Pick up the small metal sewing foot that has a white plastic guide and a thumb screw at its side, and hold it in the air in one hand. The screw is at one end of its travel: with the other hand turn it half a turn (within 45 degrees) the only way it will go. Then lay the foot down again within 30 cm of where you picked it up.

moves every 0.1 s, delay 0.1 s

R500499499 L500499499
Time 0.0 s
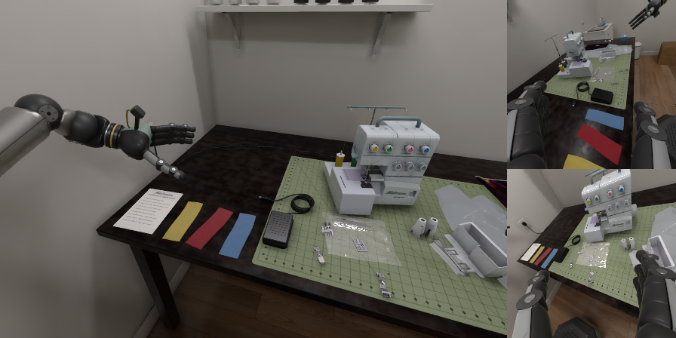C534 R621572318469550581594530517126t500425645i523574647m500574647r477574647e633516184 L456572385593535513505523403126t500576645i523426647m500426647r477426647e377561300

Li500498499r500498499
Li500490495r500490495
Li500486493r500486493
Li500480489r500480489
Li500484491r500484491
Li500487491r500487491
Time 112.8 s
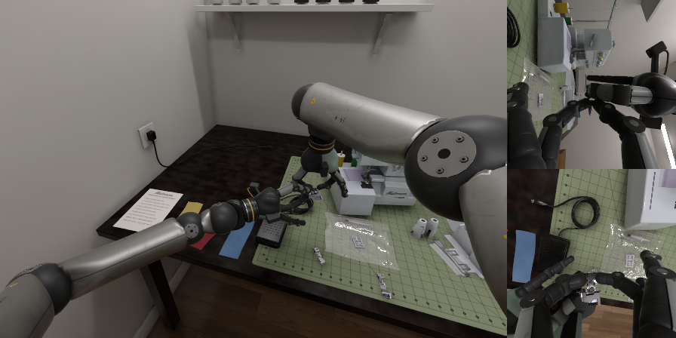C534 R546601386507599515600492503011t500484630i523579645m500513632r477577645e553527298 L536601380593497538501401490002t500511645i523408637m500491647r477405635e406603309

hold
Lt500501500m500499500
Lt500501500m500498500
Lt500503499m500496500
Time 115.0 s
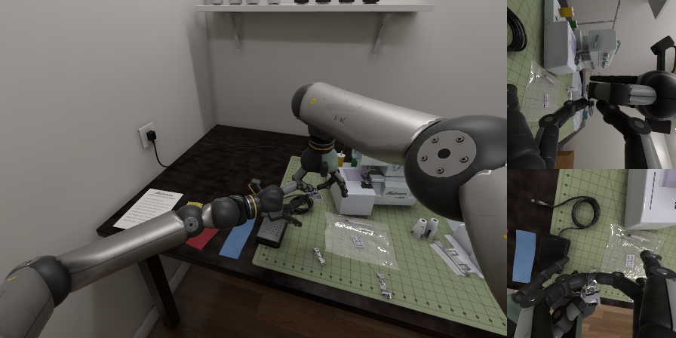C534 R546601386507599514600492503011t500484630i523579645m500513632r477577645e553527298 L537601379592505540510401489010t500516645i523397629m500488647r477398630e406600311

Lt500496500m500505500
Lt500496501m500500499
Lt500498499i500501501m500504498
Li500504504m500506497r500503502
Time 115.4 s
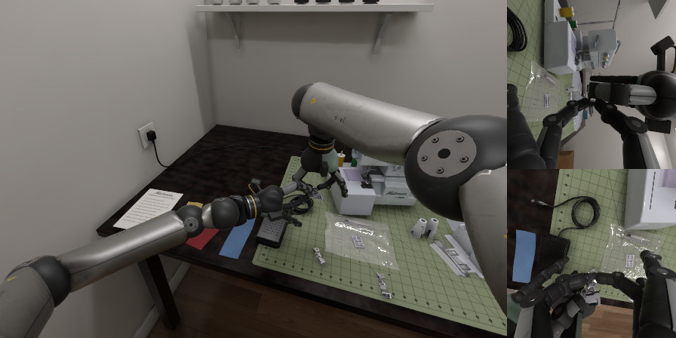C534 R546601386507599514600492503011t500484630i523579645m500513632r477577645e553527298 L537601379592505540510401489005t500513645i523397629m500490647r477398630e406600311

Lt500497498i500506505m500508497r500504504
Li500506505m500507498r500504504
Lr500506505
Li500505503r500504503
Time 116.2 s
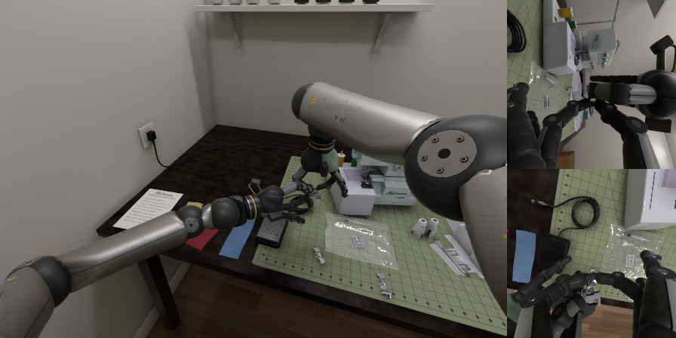C534 R546601386507599514600492503011t500484630i523579645m500513632r477577645e553527298 L537601379592504540511401487004t500513645i523408637m500491647r477408638e406600311

L501500499517499500500
L501500499518499500500m500505498r500501500
L501500499518498501500
L501500499519498500500r500502501
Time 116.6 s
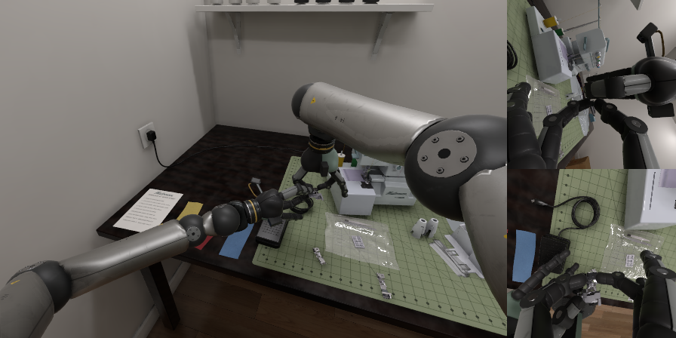C534 R546601386507599514600492503011t500484630i523579645m500513632r477577645e553527298 L537601379591496541512407465003t500513645i523409638m500492646r477405635e406602309

L501500499518499500500r500503502
L501500499516499500500
L501500499514499500500
L500500499510499500500
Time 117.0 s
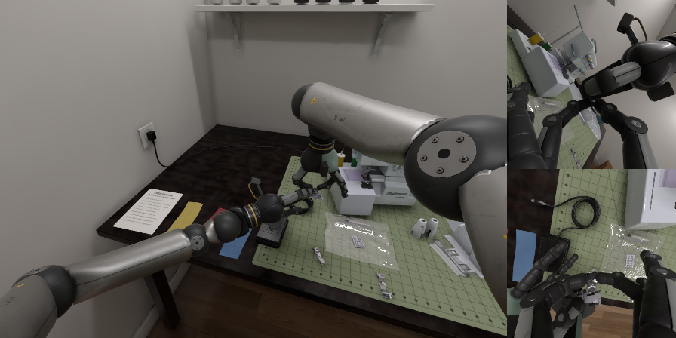C534 R546601386507599514600492503011t500484629i523579645m500513632r477577645e553527298 L537601380590486540514420442004t500513645i523409638m500491646r477408637e408604308

L500499499506500500500
hold
hold
hold
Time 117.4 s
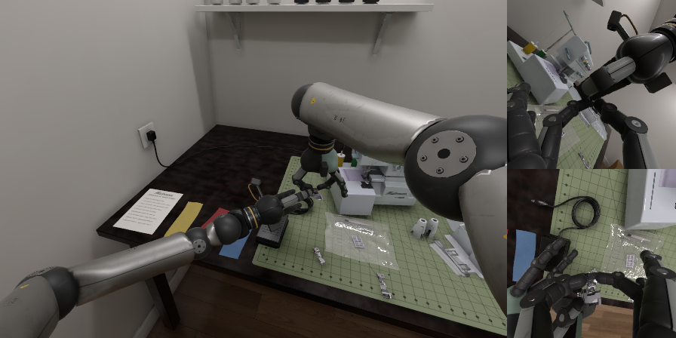C534 R546601386507599514600492503011t500484629i523579645m500513632r477577645e553527298 L537601380590482539514426434004t500513645i523409638m500491647r477409638e409605308

Lt500497499m500504499
Lt500499500m500501500
Lt500501500m500499500
hold
Lt500501500
Lt500501500m500499500
Lt500504500m500497500
Lm500496500
Li500497498m500495500r500497498
Lt500501500
Rt500512492m500480486 Lm500497500
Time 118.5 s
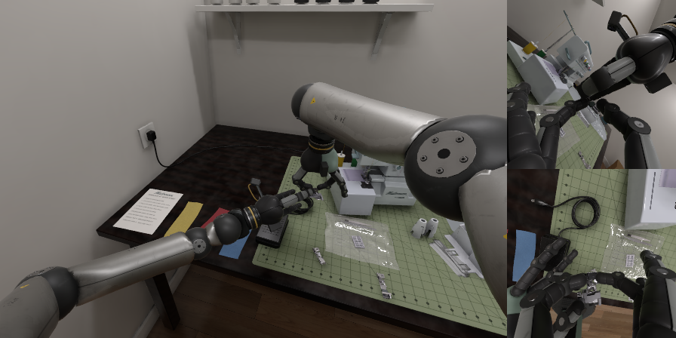C534 R546601386507599514600492503011t500484629i523579645m500513632r477577645e553527298 L537601380590482539514426434012t500517645i523409638m500487647r477408638e409605308

hold
hold
hold
L501499498496500501500
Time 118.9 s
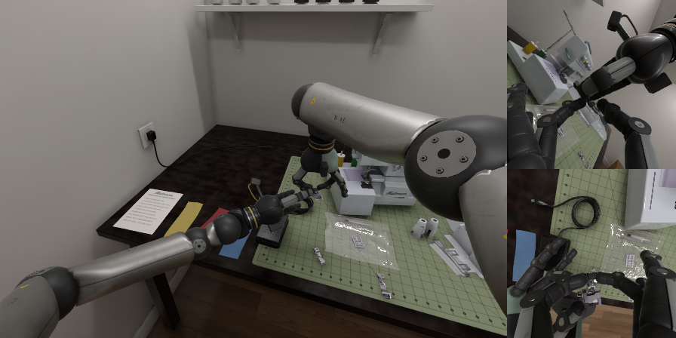C534 R546601386507599514600492503011t500484629i523579645m500513632r477577645e553527298 L537601380590482539514426434015t500517645i523406636m500484647r477406636e409605308

L501499498492500501500
L500498498488500502500i500496497r500496497
L500498498484500503500i500494495r500494495
L501497498482500503500i500494495r500493495
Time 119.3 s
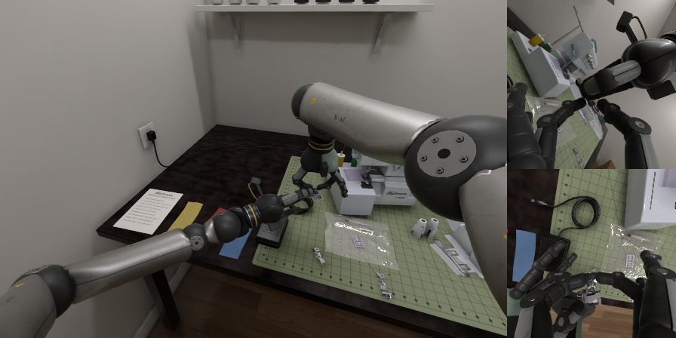C534 R546601386507599514600492503011t500484629i523579645m500513632r477577645e553527298 L537601379591490541516418445016t500517645i523405635m500484647r477404635e407604309

L501497498482500502500i500495496r500495496
L501497498482500502500i500496497r500497497
L501498499482500502500
L501497499484500501500r500499499
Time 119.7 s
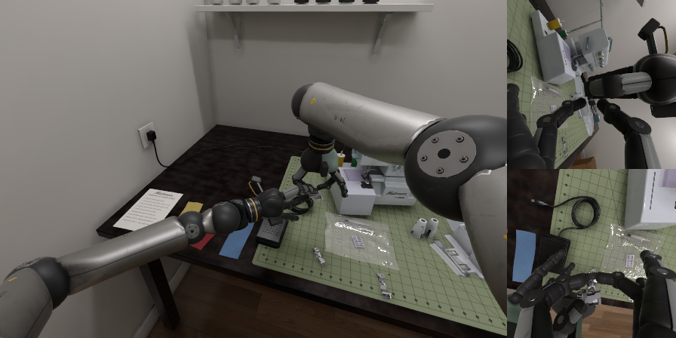C534 R546601386507599514600492503011t500484629i523579645m500513632r477577645e553527298 L537601379591504542518406470016t500517645i523399630m500484647r477399630e406600310

L501498499486500501500
L501498499490500501500
L501498499494501500500
Rt500511493 L501499499497500500500
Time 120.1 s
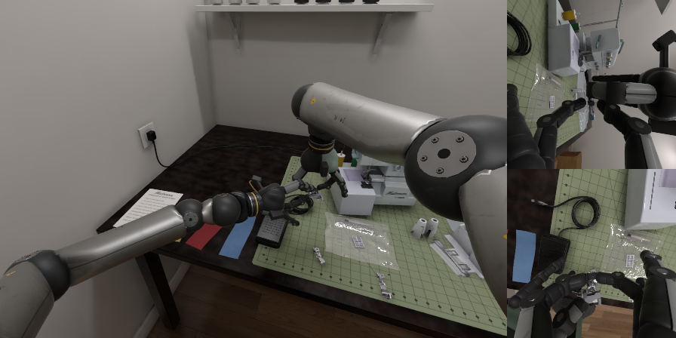C534 R546601386507599514600492503011t500484629i523579645m500513632r477577645e553527298 L537600379590512541518402488016t500517645i523398629m500484647r477398629e406598312

L501499499499500500500
hold
hold
hold
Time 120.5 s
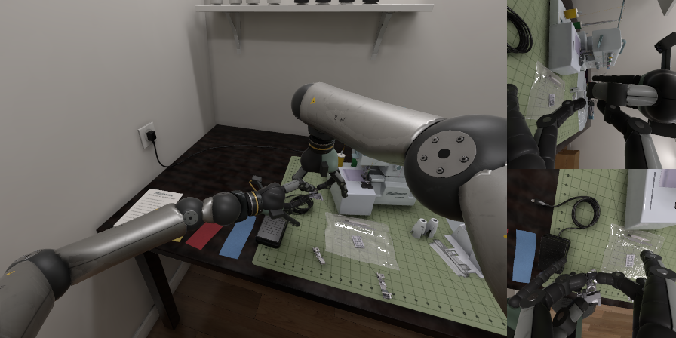C534 R546601386507599514600492503011t500484630i523579645m500513632r477577645e553527298 L537600379591512540518402490016t500517645i523398629m500484647r477398629e406597312

Lt500498500m500502500
Lt500494500m500505500
hold
Lt500495500m500505500
Lt500494500m500505500
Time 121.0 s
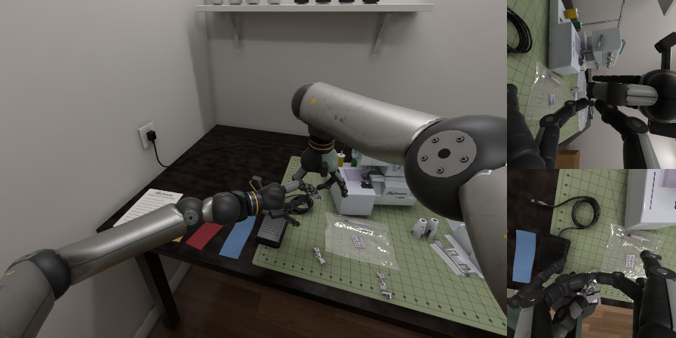C534 R546601386507599514600492503011t500484630i523579645m500513632r477577645e553527298 L537600379591512540518402490007t500513645i523398629m500488647r477398629e406597312

Lt500499500m500501500
Lt500496498i500502502m500505497r500502502
Lt500497498i500504503r500505504
Lt500495498i500505504m500507497r500506505
Li500506505r500506505
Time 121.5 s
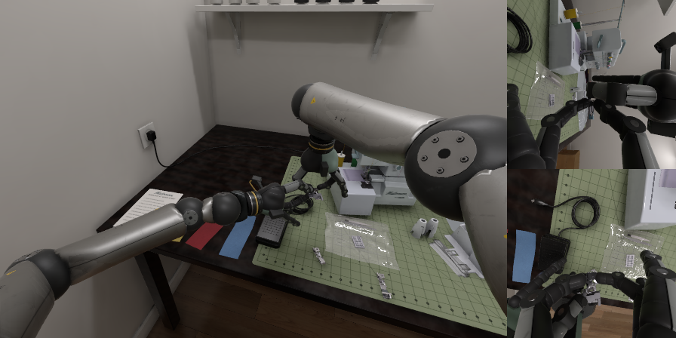C534 R546601386507599514600492503011t500484630i523579645m500513632r477577645e553527298 L537600379591512540518402490004t500511645i523399630m500489646r477399631e406597312

Lm500506499r500506504
Li500504503r500506504
Li500505504
L500499499501500499500
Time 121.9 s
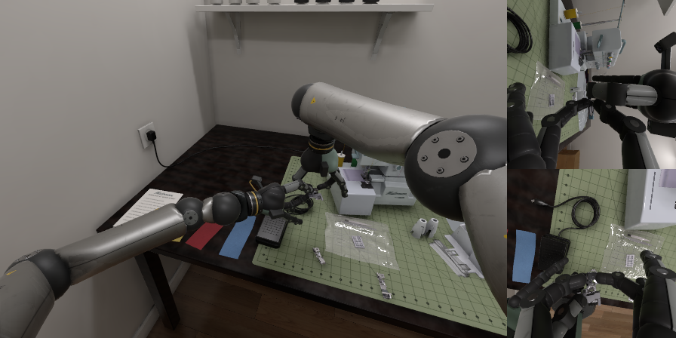C534 R546601386507599515600492503011t500484630i523579645m500513632r477577645e553527298 L537600379591512540518402490004t500511645i523405635m500489647r477407636e406597312

L500500499504500499500
L501500499508500500500
L501499499513500501500
L501499498517500501500
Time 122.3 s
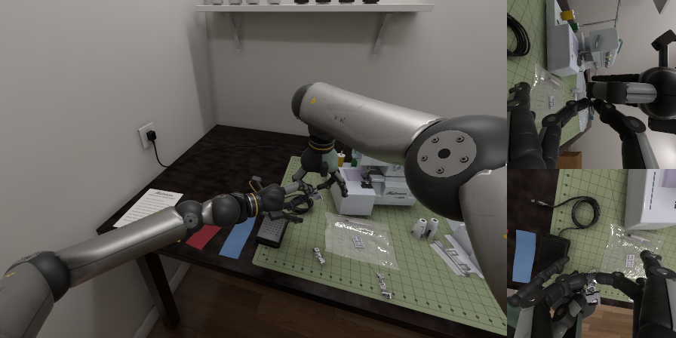C534 R546601386507599515600492503011t500484630i523579645m500513632r477577645e553527298 L537600379591509541517403484004t500511645i523408638m500490647r477409637e406598312

L501500498519500500500
L501500499519500500500
L501500499518500500500
L501500499518500500500
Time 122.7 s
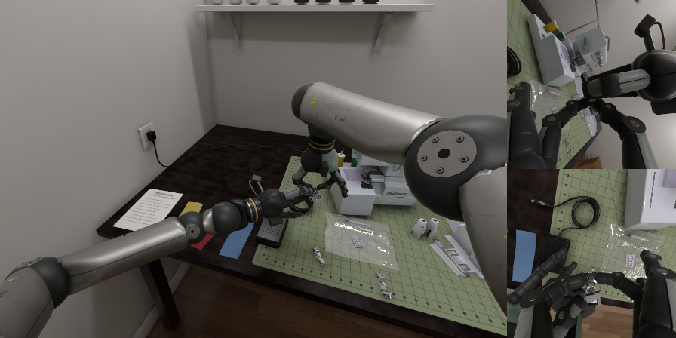C534 R546601386507599515600492503011t500484630i523579645m500513632r477577645e553527298 L537601379591500542519411458004t500511645i523409638m500490647r477409637e406600310

L501500499516500500500
L501500499514500500500
L501500499510500500500
L500499499506500500500
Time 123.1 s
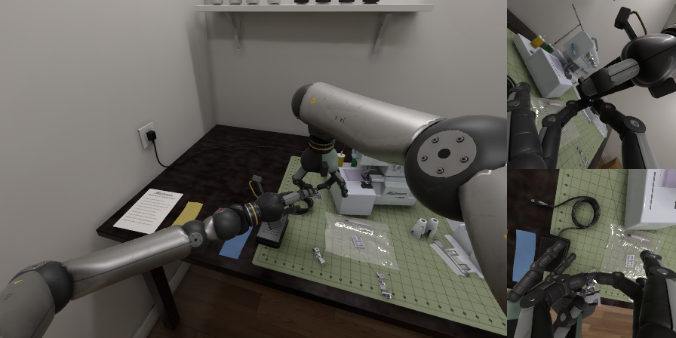C534 R546601386507599514600492503011t500484630i523579645m500513632r477577645e553527298 L537601379591490541519424438004t500511645i523409638m500489647r477409637e407602309

L501499499503500500500
L501499499
hold
hold
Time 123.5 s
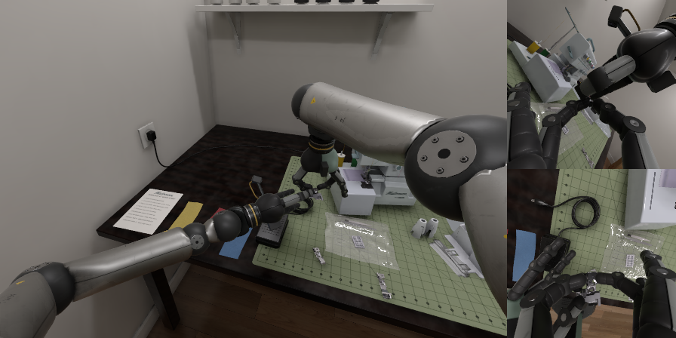C534 R546601386507599514600492503011t500484630i523579645m500513632r477577645e553527298 L537601379591488540519427434004t500511645i523409638m500489647r477409637e407603309

Lt500498500m500503499
Lt500499500m500501500
Lt500501500m500499500
Lm500499500
Lt500501500m500499500
Lt500502500m500499500
Lt500506500i500499500m500495500r500499500
Lt500507499i500494496m500496499r500494496
Lt500504499i500492494r500492494
Li500493494r500492494
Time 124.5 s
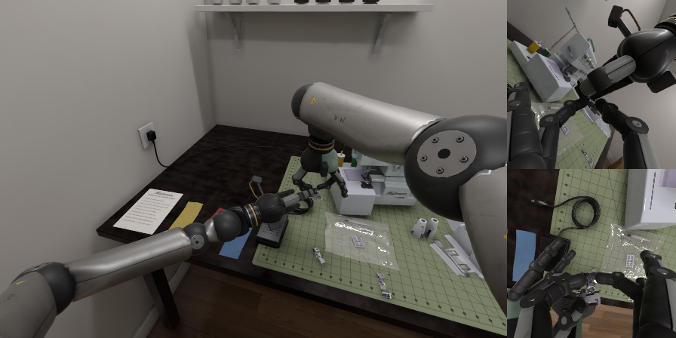C534 R546601386507599514600492503011t500484630i523579645m500513632r477577645e553527298 L537601379591488540519427434013t500516645i523407637m500485647r477407637e407603309

Li500494495r500494495
Lr500496497
hold
Li500497497m500501500r500498498
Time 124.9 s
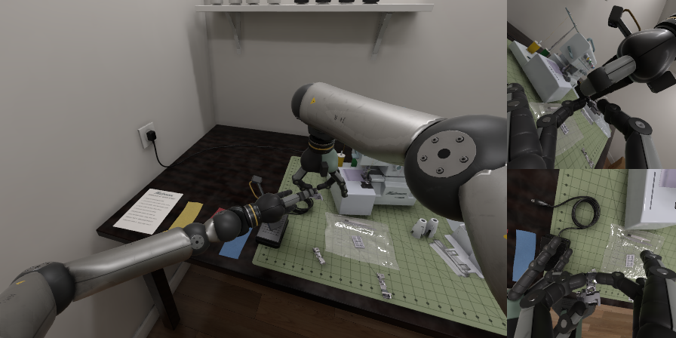C534 R546601386507599514600492503011t500484630i523579645m500513632r477577645e553527298 L537601379591488540519427434016t500517645i523400632m500484647r477399631e407603309

hold
hold
L500499498496500500500i500497497r500498498
L500499498491500499500
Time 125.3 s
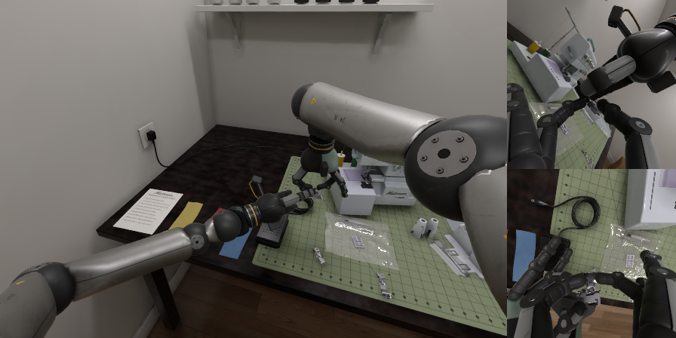C534 R546601386507599514600492503011t500484630i523579645m500513632r477577645e553527298 L537601379591488540519427435015t500517644i523400632m500485647r477399631e407603309

L499498499487500498500r500497497
L500499499484501498500
L500499499483501498500
L500499499483501497500
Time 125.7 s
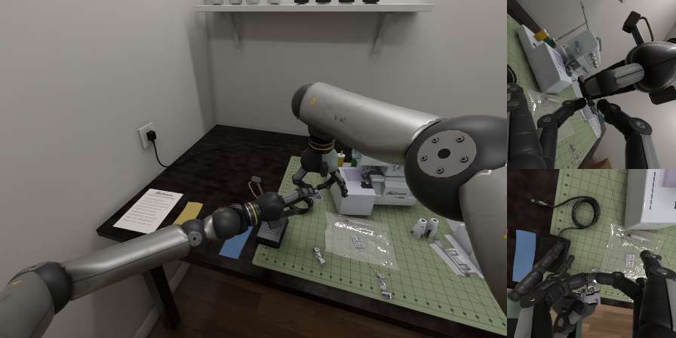C534 R546601386507599514600492503011t500484630i523579645m500513632r477577645e553527298 L537601379591494541516414451015t500517644i523400631m500485647r477399631e406602309

L500499498482501497500
L500499498482501498500
L501498499484501499500
L501498499486501500500
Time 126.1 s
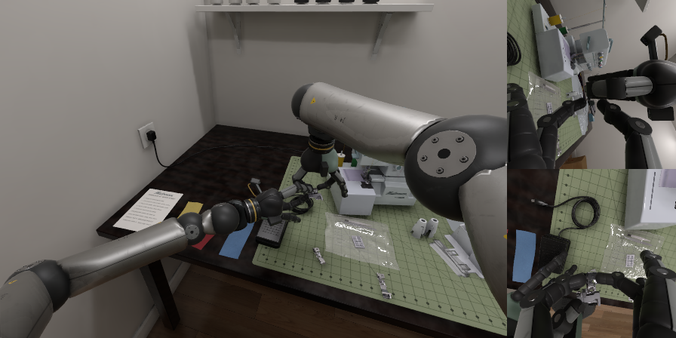C534 R546601386507599514600492503011t500484630i523579645m500513632r477577645e553527298 L537601379591501541512404476015t500517644i523400631m500485647r477400631e406601309

L501498499490501500500
L501498499494501500500
hold
L501499499
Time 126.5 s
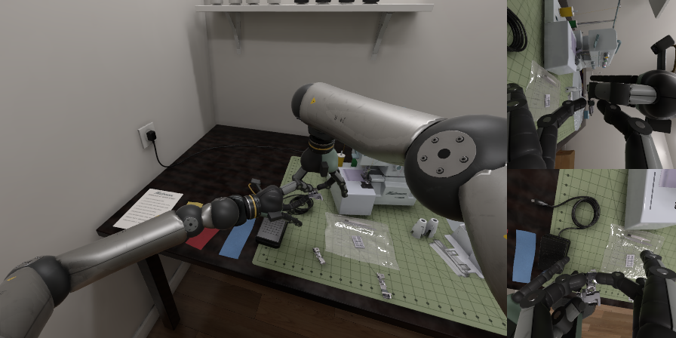C534 R546601386507599514600492503011t500484630i523579645m500513632r477577645e553527298 L537601379592506539511401489015t500517644i523400631m500485647r477400631e406600311

L501500499500500500500
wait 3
Lt500499500i500498498m500502500r500498498
Lt500496500m500505500
hold
Lt500496500i500497497m500505500
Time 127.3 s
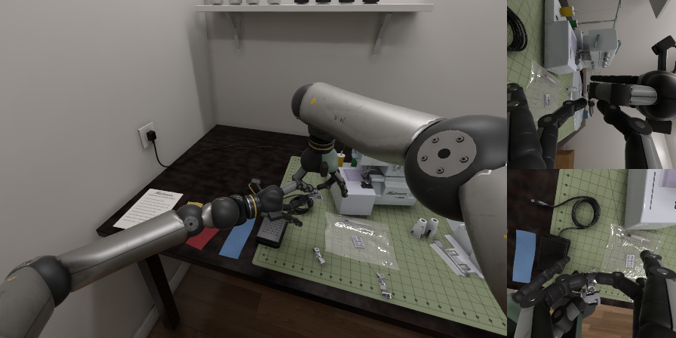C534 R546601386507599514600492503011t500484630i523579645m500513632r477577645e553527298 L537601379592506539511401489013t500517644i523400632m500486647r477400632e406600311

Lt500496500m500505500
Lt500496500m500505500
Lt500499500m500502499
Lt500498499i500499499m500505497r500499499
Li500501500r500501501
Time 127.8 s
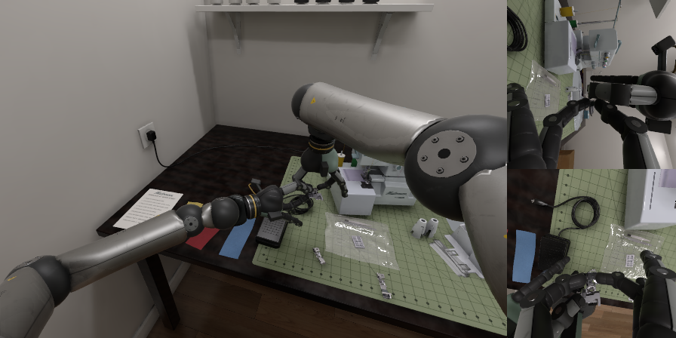C534 R546601386507599515600492503011t500484630i523579645m500513632r477577645e553527298 L537601379592506539511401489005t500513645i523401632m500491647r477400632e406600311

Lt500496499i500501501m500506498r500502502
Li500501501
hold
Lr500502501
L501498499501500500500
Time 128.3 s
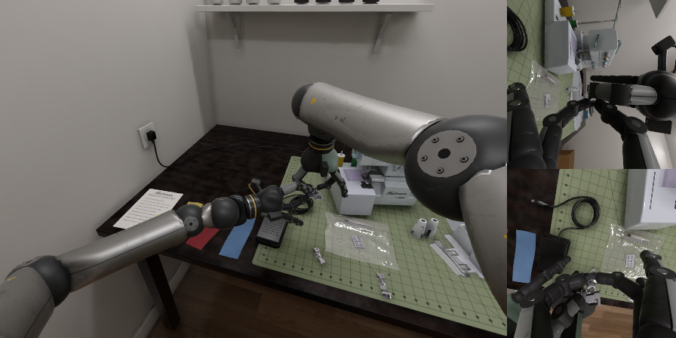C534 R546601386507599514600492503011t500484630i523579645m500513632r477577645e553527298 L537601379592506539511401489004t500513645i523404635m500491647r477403634e406600311

L501499499504499500500
L501499499508499500500r500504503
L500499499513499500500
L500499499517499501500
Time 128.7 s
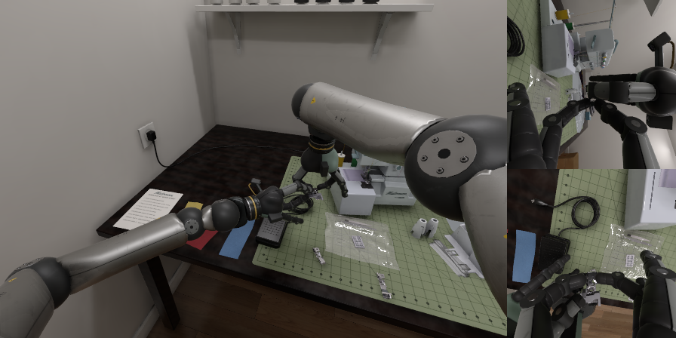C534 R546601386507599514600492503011t500484630i523579645m500513632r477577645e553527298 L537601380591503541511403481004t500513645i523404635m500491647r477406636e406600310

L501500499519499501500
L501500499519499500500
L501500499518499500500
L501500499518499500500
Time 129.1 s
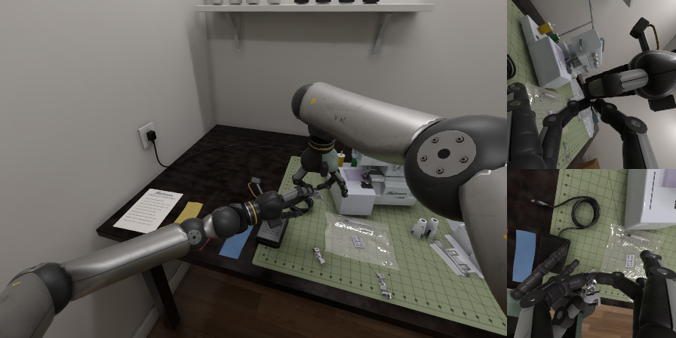C534 R546601386507599514600492503011t500484630i523579645m500513632r477577645e553527298 L537601380591493541513412455004t500513645i523404635m500491647r477408638e407603309

L501500499516499500500
L501499499514499500500
L501499499510499500500
L501499499506499500500
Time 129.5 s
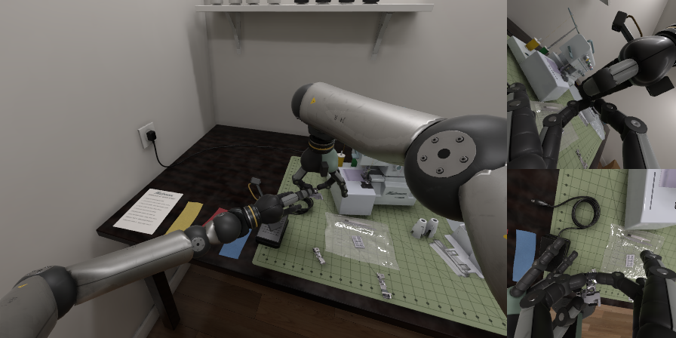C534 R546601386507599514600492503011t500484630i523579645m500513632r477577645e553527298 L537601380590484540515424436004t500513645i523404635m500491647r477408638e408604308

L500499499503500500500
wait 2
L501499499
Lm500504499
Lt500499500m500501500
Lt500501500m500499500
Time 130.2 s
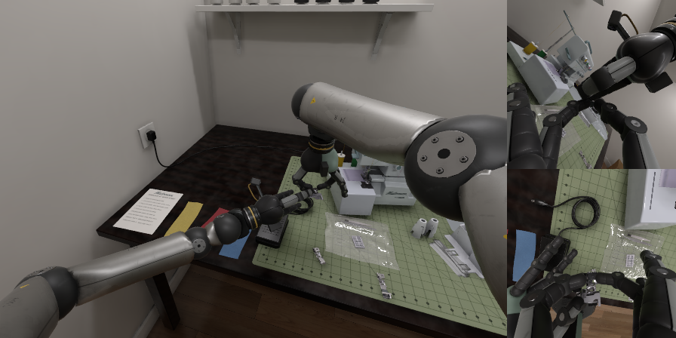C534 R546601386507599514600492503011t500484630i523579645m500513632r477577645e553527298 L537601380590483539515427433004t500513645i523404635m500491647r477408638e408605308

hold
Lt500501500
Lt500502500m500499500
Lt500504500m500497500
Lt500505500i500498498m500493500r500496497
Lt500503500i500496497r500493495
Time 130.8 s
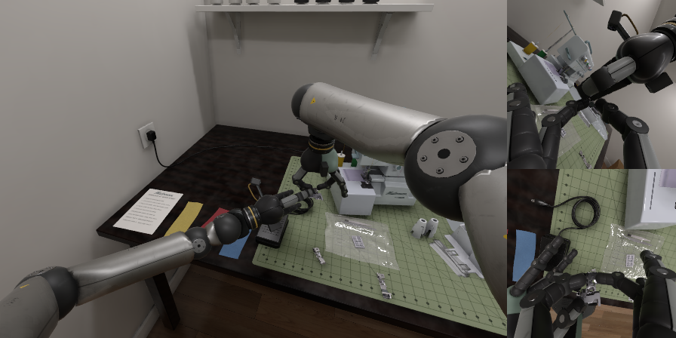C534 R546601386507599514600492503011t500484630i523579645m500513632r477577645e553527298 L537601380590483539515427434009t500516645i523403635m500489647r477408638e408605308

Li500495496m500493500r500491493
Li500496497r500493494
Li500496496m500497499r500496496
Lt500499500i500497497r500497497
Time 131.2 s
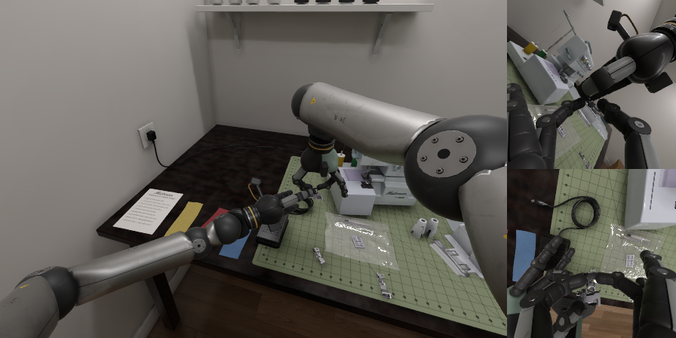C534 R546601386507599514600492503011t500484630i523579645m500513632r477577645e553527298 L537601380590483539515427434017t500518645i523400632m500483646r477401632e408605308

Lm500498500
Lm500501501
L501499498499500500500m500502501
L500499498496500500500m500503500
L500499498492500500500i500496496m500503500
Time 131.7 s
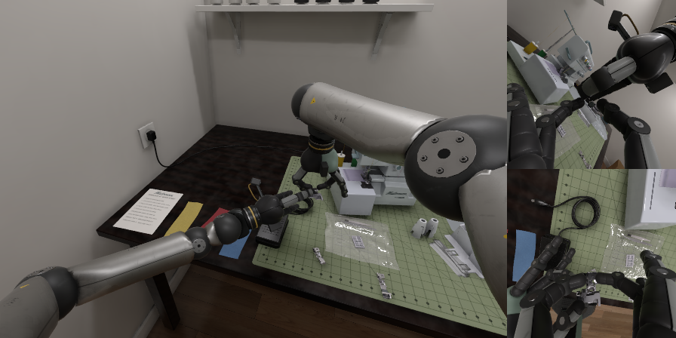C534 R546601386507599514600492503011t500484630i523579645m500513632r477577645e553527298 L537601380590483539515426435017t500517645i523401632m500482647r477401632e408605308

L500498498487501499500
L500498498484501499500m500501500
L500498499483501500500
L501498498482501500500
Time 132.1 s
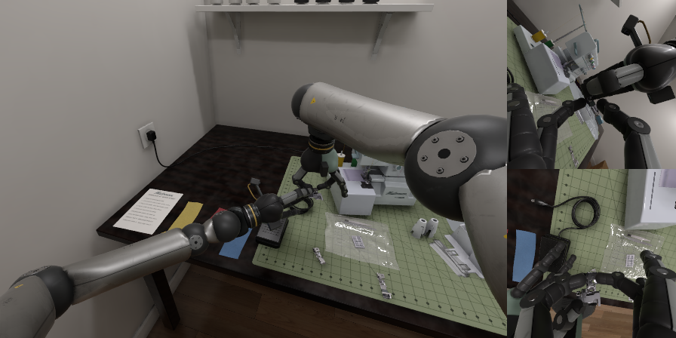C534 R546601386507599514600492503011t500484630i523579645m500513632r477577645e553527298 L537601379591490541513414451015t500517645i523401632m500485647r477401632e407604308

L501499498481501500500
L501498499482502500500
L501497500484501500500
L501498499486501500500
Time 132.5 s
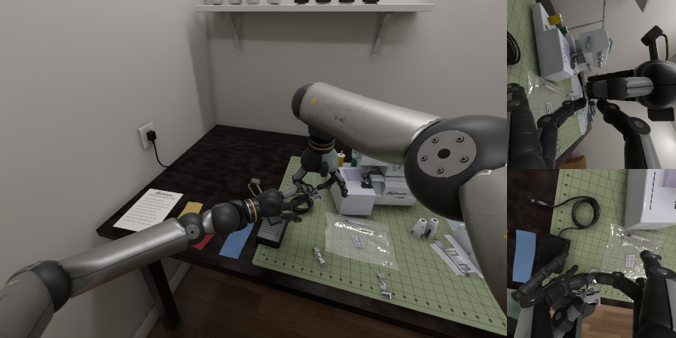C534 R546601386507599514600492503011t500484630i523579645m500513632r477577645e553527298 L537601380591501541511404476015t500517645i523401632m500485647r477401632e406602309

L501499499490501500500
L501498499494501500500
L501498499497500500500
hold
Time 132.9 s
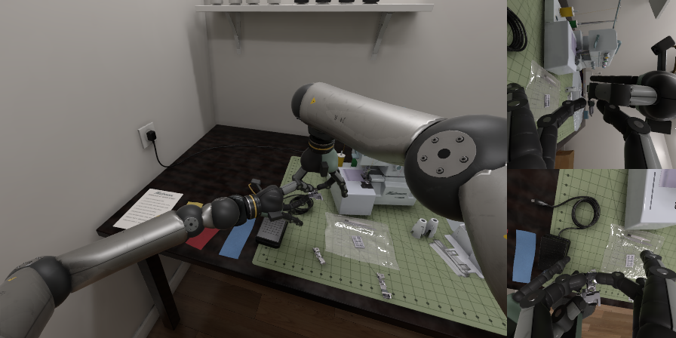C534 R546601386507599514600492503011t500484630i523579645m500513632r477577645e553527298 L537601380592506540510401490015t500517645i523401632m500485647r477401632e406600311

hold
L500499498
Lt500497500i500497497m500502500
Lt500494500m500505500
hold
Lt500494500m500505500
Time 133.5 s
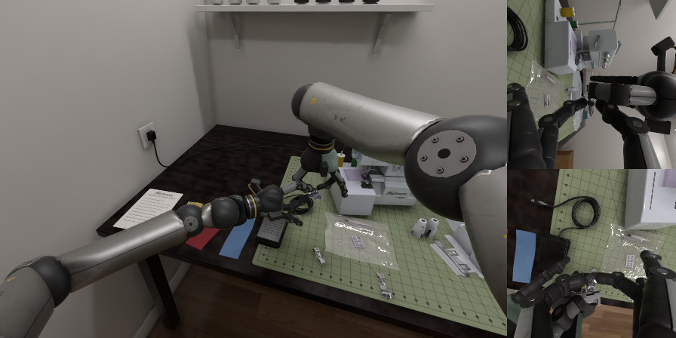C534 R546601386507599514600492503011t500484630i523579645m500513632r477577645e553527298 L537601379592506540511401490009t500514645i523401633m500487647r477401632e406600311

Lm500505500
Lt500498499m500501499
Lt500496498i500497498m500506498r500498498
Li500499499r500500499
Lt500495498i500501501m500506498r500501501
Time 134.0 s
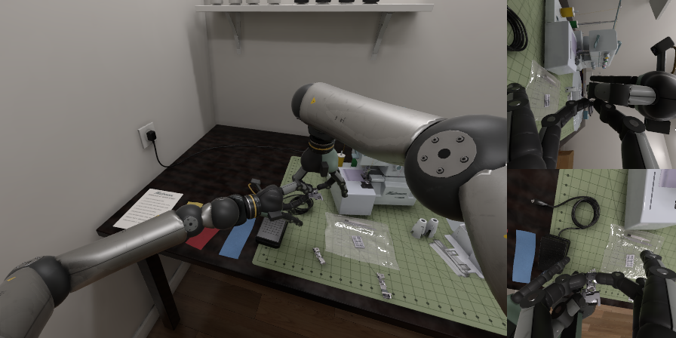C534 R546601386507599515600492503011t500484630i523579645m500513631r477577645e553527298 L537601379592506540511401490005t500512646i523401633m500489647r477401632e406600311

Lr500501501
Li500504503
Li500502502
hold
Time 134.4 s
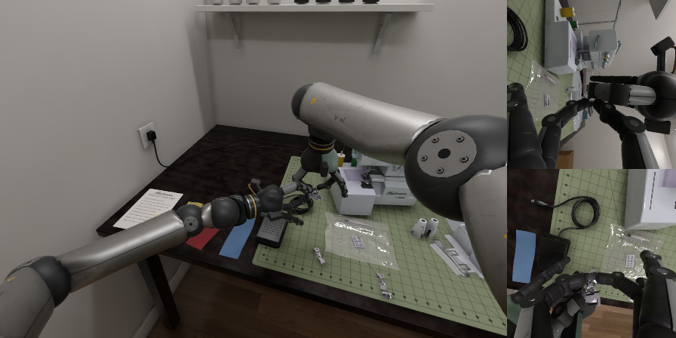C534 R546601386507599515600492503011t500484630i523579645m500513631r477577645e553527298 L537601379592506540511401490004t500511645i523404635m500490647r477403634e406600311

L501499499501500500500i500502501r500501500
L501499499504500500500
L500499498508500500500
L500500498513499500500i500504502r500504503
L501500499517499500500
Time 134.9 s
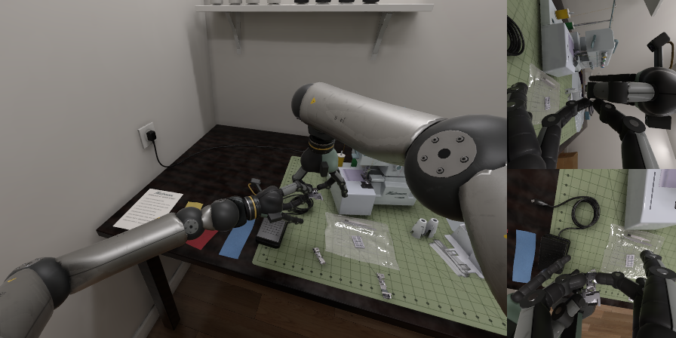C534 R546601386507599514600492503011t500484630i523579645m500513631r477577645e553527298 L537601379592503540511402481004t500511645i523406636m500490647r477405635e406600310

L501500499518499500500
L501500499519498501500
L501500499519498501500
L500499499518499500500
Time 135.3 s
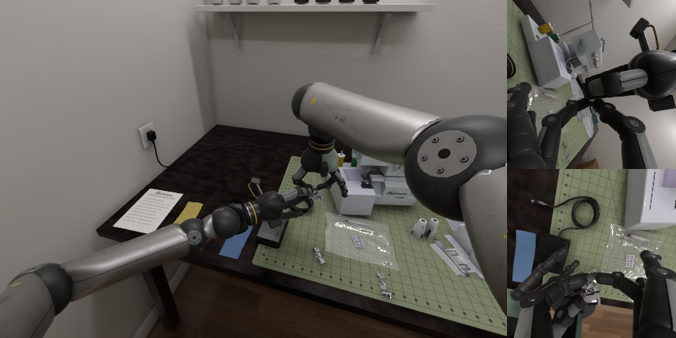C534 R546601386507599515600492503011t500484630i523579645m500513631r477577645e553527298 L537601379591493542513411455004t500511645i523410638m500490647r477409638e407603309

L500500499516499500500
L501500499513499500500
L501499499510499500500
L501499499506500500500
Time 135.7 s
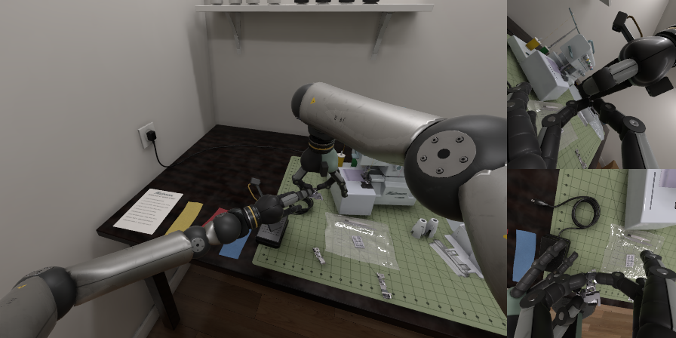C534 R546601386507599514600492503011t500484630i523579645m500513631r477577645e553527298 L537601379590484540514424437004t500511645i523410638m500490647r477409638e408605308

L501499499503500500500
hold
hold
Lt500497499m500505498
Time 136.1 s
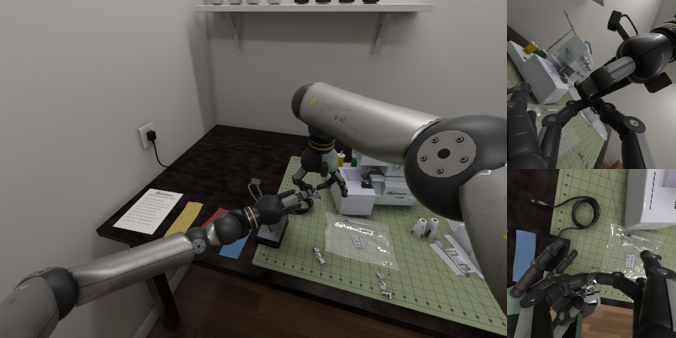C534 R546601386507599514600492503011t500484630i523579645m500513631r477577645e553527298 L537601379590483540515426434006t500512646i523410638m500489647r477409638e408605308

Lt500499500m500502500
Lt500501500m500499500
hold
Lt500501500m500499500
Lt500501500m500499500
Lt500503500m500497500
Lt500506499i500496498m500494499r500496497
Lt500505499i500493495m500494499r500493494
Li500492494m500494500r500491493
Lt500501500i500492494m500497500r500492494
